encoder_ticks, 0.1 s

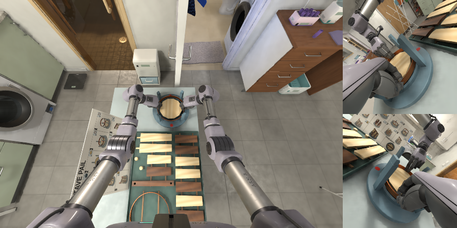R joints 37 -4 49 41 -82 -89, 567 -103 54, 1 11 -99, 6 99 12, 0, tips 16 53 120, 22 64 125, 5 63 125, -12 43 56, -28 40 51. L joints 37 -3 48 42 -81 -100, 578 111 53, 13 -12 -98, 7 99 -11, 0, tips 16 -52 119, 22 -63 125, 5 -63 125, -12 -43 55, -28 -40 50. Torso joints 569. Base. Head 0 69. Camera 216 0 856, 36 0 -93, 0 -100 0
2464,2005,2604,2511,1112,1035,0,16,53,120,22,64,125,5,63,125,-12,43,56,-28,40,51,2472,2013,2590,2523,1122,910,0,16,-52,119,22,-63,125,5,-63,125,-12,-43,55,-28,-40,50,569,0,0,2048,2049,2830

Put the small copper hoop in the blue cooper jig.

2465,2004,2604,2505,1112,1028,0,20,71,109,21,49,120,5,50,119,-12,43,56,-27,39,51,2465,2013,2603,2522,1126,905,0,20,-70,108,21,-47,120,5,-49,118,-12,-43,55,-28,-40,50,569,0,0,2048,2049,2830
